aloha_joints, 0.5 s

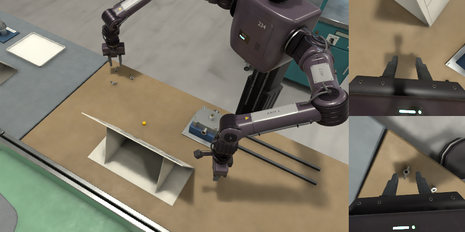R joints 92 53 -124 56 -63 18 33, 528 -510 51, 0 0 -100, -90 44 0, 40. L joints 104 48 -127 92 -64 9 -84, 505 297 91, -1 0 -100, -60 -80 0, 40. Torso joints 857. Base. Camera 971 598 1088, -38 -49 -78, -82 56 5
[1.821, 0.834, -2.213, 1.605, -1.110, 0.154, -1.460, 0.37, 1.599, 0.933, -2.160, 0.976, -1.093, 0.322, 0.571, 0.36, 0.857, 0.000, 0.000, 0.000]

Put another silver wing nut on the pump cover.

[1.821, 0.832, -2.212, 1.603, -1.111, 0.156, -1.459, 0.37, 1.549, 0.906, -2.151, 0.946, -1.055, 0.316, 0.585, 0.36, 0.857, 0.000, 0.000, 0.000]
